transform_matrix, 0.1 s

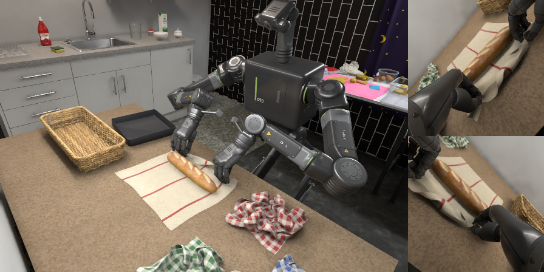R 449 -113 15, 2 0 -100, 98 20 2, 0, tips 16 50 123, 21 65 125, 4 60 126, -12 56 122, -28 81 109. L 452 90 15, 1 0 -100, -96 27 -1, 0, tips 14 -36 124, 19 -48 125, 4 -46 125, -12 -47 121, -27 -49 110. Base. Camera 1006 583 603, -59 -64 -50, -75 66 4
right matrix: -0.198 0.980 0.017 0.449 0.980 0.198 0.001 -0.113 -0.003 0.016 -1.000 0.015; gripper: 0.000; thumb: 0.016 0.050 0.123; index: 0.021 0.065 0.125; middle: 0.004 0.060 0.126; ring: -0.012 0.056 0.122; little: -0.028 0.081 0.109
left matrix: -0.269 -0.963 0.006 0.452 -0.963 0.269 0.001 0.090 -0.003 -0.005 -1.000 0.015; gripper: 0.000; thumb: 0.014 -0.036 0.124; index: 0.019 -0.048 0.125; middle: 0.004 -0.046 0.125; ring: -0.012 -0.047 0.121; little: -0.027 -0.049 0.110
base: 0.000 0.000 0.000

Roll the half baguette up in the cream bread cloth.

right matrix: -0.199 0.980 0.014 0.449 0.980 0.199 0.002 -0.113 -0.001 0.014 -1.000 0.018; thumb: 0.017 0.067 0.115; index: 0.021 0.055 0.122; middle: 0.004 0.052 0.123; ring: -0.012 0.057 0.122
left matrix: -0.269 -0.963 0.007 0.452 -0.963 0.269 0.001 0.090 -0.003 -0.006 -1.000 0.018; thumb: 0.017 -0.055 0.116; index: 0.020 -0.036 0.119; middle: 0.005 -0.041 0.122
